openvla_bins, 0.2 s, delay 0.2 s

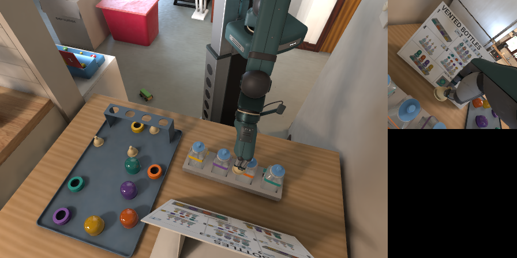R 138 101 694, -3 62 78, -25 75 -61, 0, tips 15 39 124, 16 58 125, 7 44 63. Base. Camera 812, 2 -60 -80

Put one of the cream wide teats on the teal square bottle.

164 123 128 127 118 116 0 128 128 128 128 128 128 128 128 128 128 128 128
